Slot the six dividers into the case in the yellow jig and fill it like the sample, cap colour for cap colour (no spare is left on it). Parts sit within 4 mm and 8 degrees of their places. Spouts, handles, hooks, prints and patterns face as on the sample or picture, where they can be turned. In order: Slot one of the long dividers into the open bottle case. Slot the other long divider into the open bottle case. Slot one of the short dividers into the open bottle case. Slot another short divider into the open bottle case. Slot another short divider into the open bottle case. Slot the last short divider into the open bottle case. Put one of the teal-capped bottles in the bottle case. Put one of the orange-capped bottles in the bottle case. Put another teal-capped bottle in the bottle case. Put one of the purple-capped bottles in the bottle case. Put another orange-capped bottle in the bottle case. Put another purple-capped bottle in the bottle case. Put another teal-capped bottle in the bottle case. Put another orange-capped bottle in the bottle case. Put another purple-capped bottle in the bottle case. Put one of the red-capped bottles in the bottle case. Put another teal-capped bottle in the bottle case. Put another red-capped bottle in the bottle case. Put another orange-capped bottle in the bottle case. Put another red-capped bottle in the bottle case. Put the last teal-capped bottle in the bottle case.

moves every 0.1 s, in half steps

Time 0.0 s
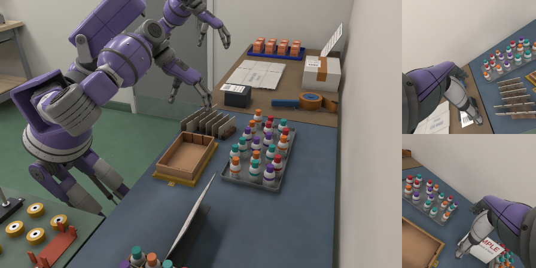C533 R490609464500600500596500472096t515488623i521606624m504606625r487607622e427587411 L510602584500600500404500529096t515512623i521394624m504394625r487393622e447603631

hold
R500494500e506506501 L500494500
R498478500e515508505 L498478500e511494494
R498466500e517502507 L498466500e524496488
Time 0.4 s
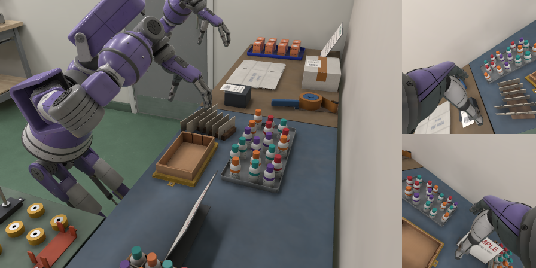C533 R490606464500600500596500472096t515488623i521606624m504606625r487607622e428588411 L510599584500600500404500529096t515512623i521394624m504394625r487393622e448602631

R500468500e515496507 L500470500500500500500e533504483
R502484500e512504504 L502484500e536518476
R502498500e510508504 L502496500e530522481
L502504500
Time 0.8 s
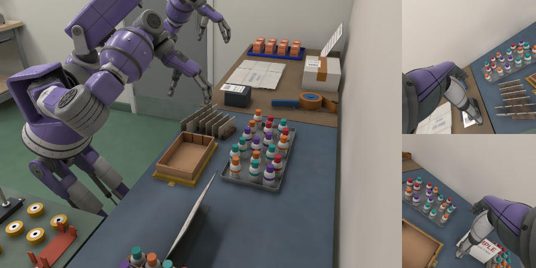C533 R490603464500600500596500472096t515488623i521606624m504606625r487607622e431588413 L510596584500600500404500529096t515512623i521394624m504394625r487393622e455605627

hold
hold
R500498500
B500501499
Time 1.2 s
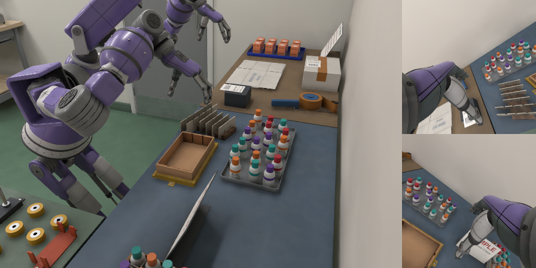C533 R490603464500600500596500472096t515488623i521606624m504606625r487607622e431589413 L510596584500600500404500529096t515512623i521394624m504394625r487393622e455605627

B501504496
B503509492
B504515488
B505520485
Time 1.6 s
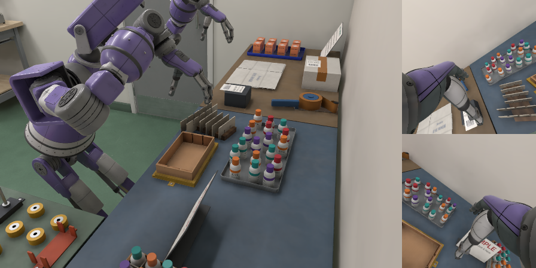C533 R491603464500600500595500469096t515488623i521606624m504606625r487607622e431588414 L514596584500600500405500531096t515512623i521394624m504394625r487393622e459605628

B506524481
B508528478
B509531475
B509533473
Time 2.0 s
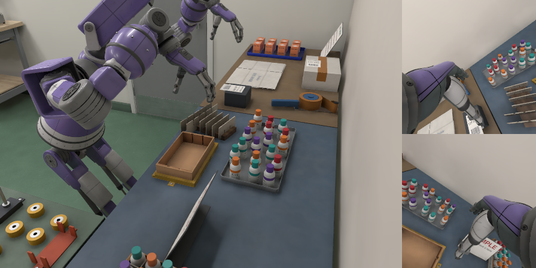C533 R494603468500600500593500463096t515488623i521606624m504606625r487607622e430588421 L525596586500600500407500537096t515512623i521394624m504394625r487393622e472605633

B510535471
B510537470
B511538469
B511538469
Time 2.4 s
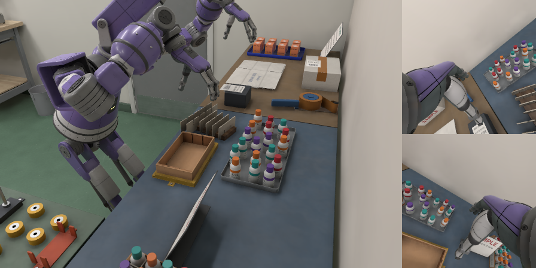C533 R497603471500600500589500455096t515488623i521606624m504606625r487607622e430588431 L539596586500600500411500546096t515512623i521394624m504394625r487393622e490605638

B510537470
B509535471
B509534472
B509531475
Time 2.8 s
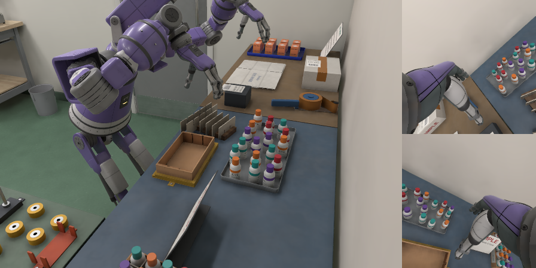C533 R501603475500600500585500447096t515488623i521606624m504606625r487607622e430588440 L552596586500600500415500553096t515512623i521394624m504394625r487393622e508605641

B508527478
B507524481
B505520484
B504516487
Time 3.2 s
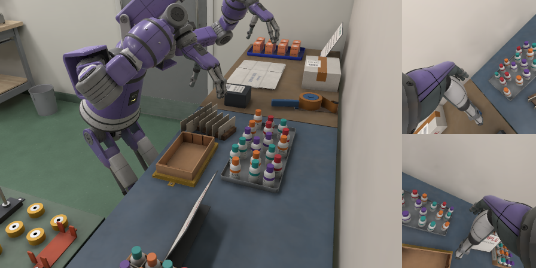C533 R504603477500600500582500443096t515488623i521606624m504606625r487607622e431588446 L561596585500600500418500557096t515512623i521394624m504394625r487393622e521605642

B503511491
hold
hold
hold
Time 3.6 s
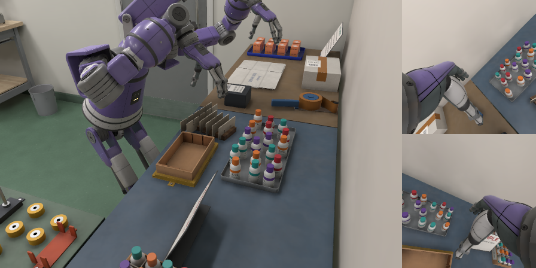C533 R504603477500600500581500442096t515488623i521606624m504606625r487607622e432588448 L562596584500600500419500558096t515512623i521394624m504394625r487393622e524605642

hold
hold
hold
hold
hold
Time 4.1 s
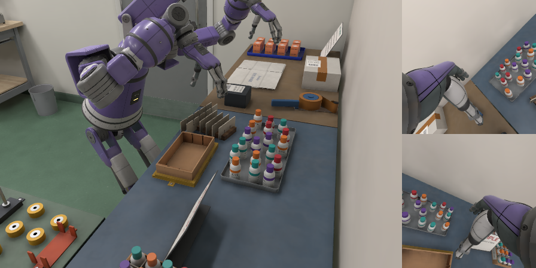C533 R504603477500600500581500442096t515488623i521606624m504606625r487607622e432588448 L562596584500600500419500558096t515512623i521394624m504394625r487393622e524605642

E490502
E465506
E432512
E403517
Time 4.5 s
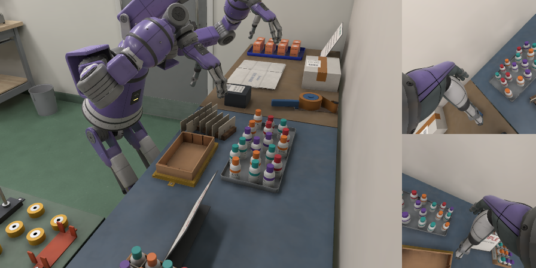C533 R504603477500600500581500442096t515488623i521606624m504606625r487607622e432588448 L562596584500600500419500558096t515512623i521394624m504394625r487393622e524605642

E388520
E395519
E420514
hold
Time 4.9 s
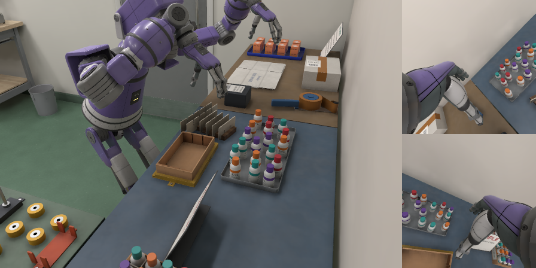C533 R504603477500600500581500442096t515488623i521606624m504606625r487607622e432588448 L562596584500600500419500558096t515512623i521394624m504394625r487393622e524605642

hold
hold
hold
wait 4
Li501500500r500507501
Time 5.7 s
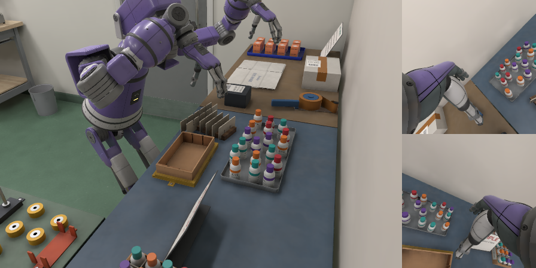C533 R504603477500600500581500442096t515488623i521606624m504606625r487607622e432588448 L562596584500600500419500558096t515512623i521394624m504394625r487393622e524605642

Li502500500m501500500r500533498
Lm502500500r502562474
Li502500500r502556453
Lr504531450
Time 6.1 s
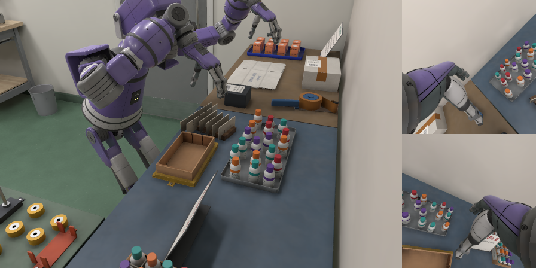C533 R504603477500600500581500442096t515488623i521606624m504606625r487607622e432588448 L562596584500600500419500558096t515512623i523394624m506394625r489453599e524605642

Lr502508472
hold
Lr500500495
R497500494 L496504499t500495501i500508501m500505500
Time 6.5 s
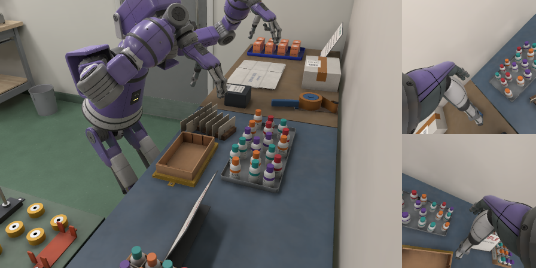C533 R504603477500600500581500442096t515488623i521606624m504606625r487607622e432588448 L562596584500600500419500558096t515512623i524395624m506394625r490461570e524605642

R490502482e474492492 L487510496500502500500t500490501i500514501m500511500e489494517
R477506463e452492486 L477518495500510500500t500489501i500514501m500512500e475492531
R461510440500502500500 L466526492500522500500t500487500i500511500m500512500
R450514420500506500500 L462530491500532500500t500488500i500511500m500512500
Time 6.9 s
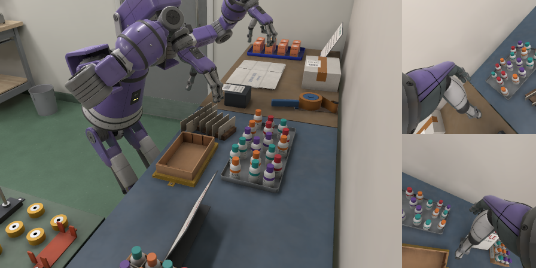C533 R499604469500600500581500441096t515488623i521606624m504606625r487607622e423588445 L558600583500600500424500565077t515500624i524410626m506406625r490460566e520604648

R445514410500512500500 L467526490500536500500t500487500i500511500m500512500
R440516410500514500500 L473522493499538501500t500487500i500511500m500512500
R433516412500516500500 L476520493499538501500t500488500i500512500m500512500
R425518416500516500500 L474520495500538500500t500490500i500512500m500512500
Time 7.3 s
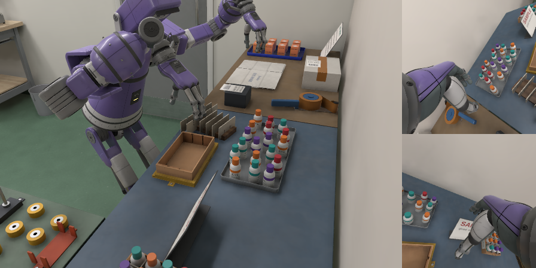C533 R487608450500600500575500434096t515488623i521606624m504606625r487607622e406594442 L552605581500600500444500583047t515484624i524424626m506422625r490460566e514603654

R420516422500516500500 L474520495500540500500t500491500i500506500m500512500
R416516429499516501500 L476520493500540500500t500491500i500506500m500505500
R413516435499516501500 L476520493500538500500t500497500m500505500
R409516439500518500500 L476522493500538500500t500497500
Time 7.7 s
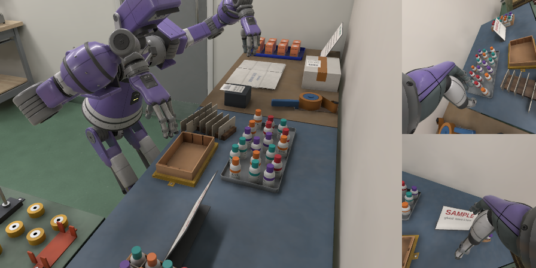C533 R469611435500600500567500426096t515488623i521606624m504606625r487607622e386599443 L546609580501600500470500595027t515475624i524433626m506432625r490460566e511602657

R406514445500516500500 L474520495499536501500i500502499m500502499
R403514450501516501500 L474520495501536501500t501490498i499506499m500504499r500500498
R400514453500516500500 L477520495501538501500t500499500i500501500m501500500r500500499
R399514457499516501500 L477520495500538500500t500493498i500503499m500503499r500500499
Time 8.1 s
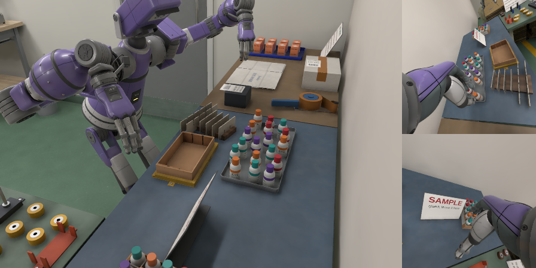C533 R449614424501600500557500418096t515488623i521606624m504606625r487607622e368601450 L541614579500600500497500600018t516469624i523438625m506435625r490460565e510602657

R395514462499516501500 L476520493500538500500t499503501i500497501m500499501r500500501
R396512466500516500500 L473520493500538500500
R392514467500516500500e433512555 L474522492501540501500t500503501i500497501
R396514471501516501500 L476522493500538500500
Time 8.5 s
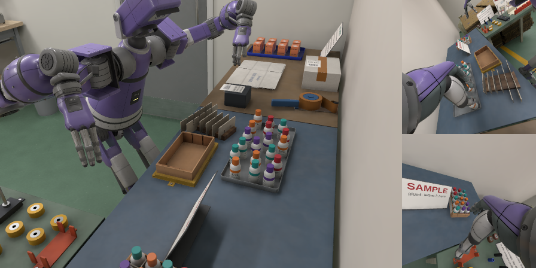C533 R426617416500600500547500412096t515488623i521606624m504606625r487607622e351603461 L535618577500600500526500597022t515471624i523435626m506435626r490460566e512603656

R402512474501512501500 L477520495500536500500
R413510477500508500500 L474520495500538500500
R438506484 L476520493501538501500
R466504489499502501500 L476520493501538501500
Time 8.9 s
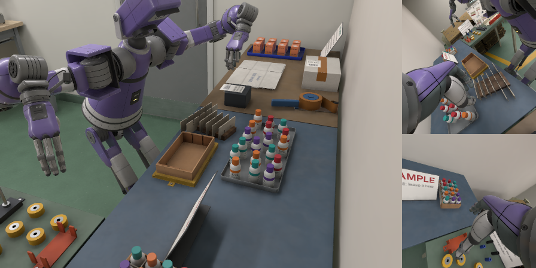C533 R408619411501600500542500409096t515488623i521606624m504606625r487607622e342605471 L530622576500600500551500586022t515471624i524435626m506435626r490460566e515607653

L476522493500538500500
L476522493500538500500e515510484
L476520493500538500500
R499500501 L476518493500538500500
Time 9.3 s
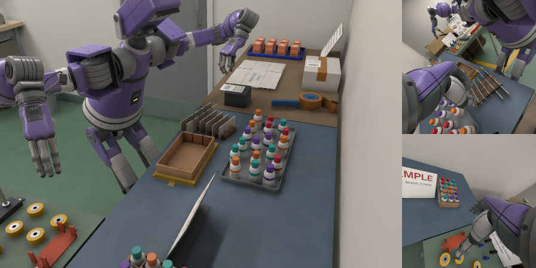C533 R407619411500600500541500409096t515488623i521606624m504606625r487607622e342605472 L525627574501600500573500568022t515471624i524435626m506435626r490460566e519609649

L474522492501538501500
R500500500 L476522493501538501500
L474520495500538500500
L474520495500538500500
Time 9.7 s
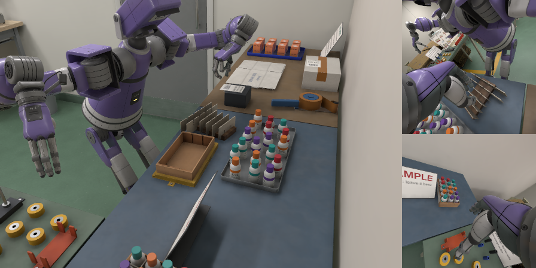C533 R407619411500600500541500409096t515488623i521606624m504606625r487607622e342605472 L520631573500600500589500545022t515471624i524435626m506435626r490460566e523614643

L476520493500538500500
L476520493500538500500
L474520492500538500500
L473522493501538501500
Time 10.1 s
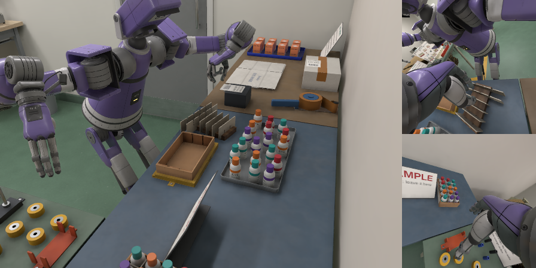C533 R407619411500600500541500409096t515488623i521606624m504606625r487607622e342605472 L515635572500600500598500522022t515471624i524435626m506435626r490460566e527618637

L474522495501538501500e514510469
Re503504497 L476520493500538500500e512500476
L476520493499538499500e512494476
L476520493500538500500e514492474
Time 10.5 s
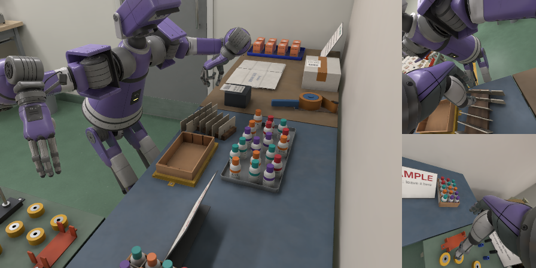C533 R407619411500600500541500409096t515488623i521606624m504606625r487607622e342605472 L509640570500600500600500490022t515471624i524435626m506435626r490460566e530619631

L476520493500538500500e514488474
L476520493500538500500e514486472
L476522493500538500500e514492472
L473524493500538500500e514496469
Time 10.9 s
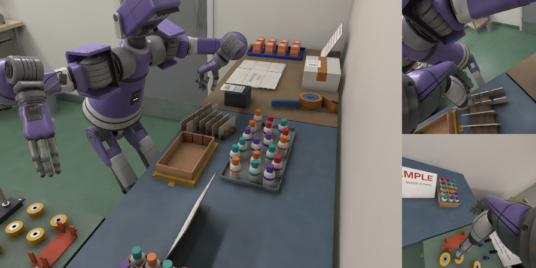C533 R407619411500600500541500409096t515488623i521606624m504606625r487607622e342605471 L504645569500600500593500463022t515471624i524435626m506435626r490460566e533617625

L470528493500536500500e512498465
L469534492500532500500e511498469
L462546491500524500500e508508472
L462554491500514500500e503522475
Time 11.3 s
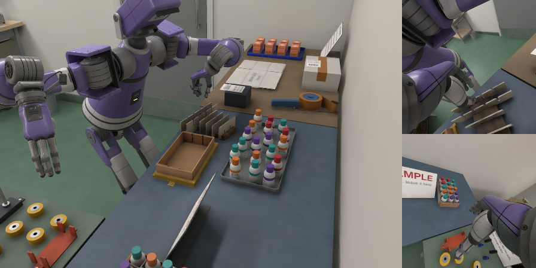C533 R407619411500600500541500409096t515488623i521606624m504606625r487607622e342606471 L498651568500600500583500444022t515471624i524435626m506435626r490460566e535617618

L467560490e498532482
L476560493
L489546497
L497526500
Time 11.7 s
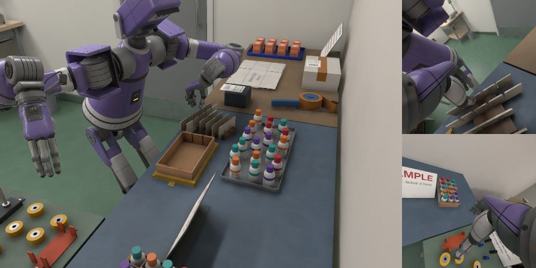C533 R407620411500600500541500409096t515488623i521606624m504606625r487607622e342605471 L492664566500600500580500440022t515471624i524435626m506435626r490460566e534624615

L500514500
L500504500
hold
hold
L499510501t500495500i500506500m500506500
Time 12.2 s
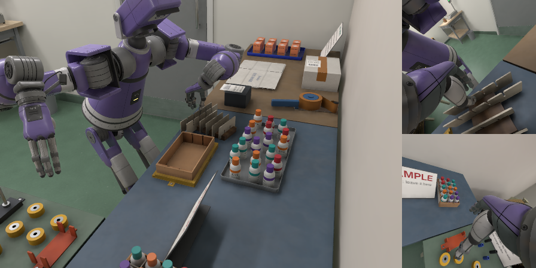C533 R407619411500600500541500409096t515488623i521606624m504606625r487607622e342605472 L492665566500600500580500441022t515471624i524435626m506435626r490460566e534625615

L499520501
L499526501t500495500i500507499m500506499
L500526500t500496500i500507499m500506499
L500522500t500496500i500506500m500505500
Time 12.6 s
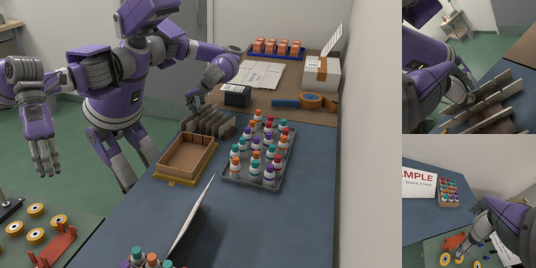C533 R407619411500600500541500409096t515488623i521606624m504606625r487607622e342605472 L492670566500600500580500441009t515466624i524442625m506442625r490460566e533627616

L500514500t500496500m500504500
L500508500t500496500i500505500m500505500
Lt500496500m500505500
Lt500499500m500502500
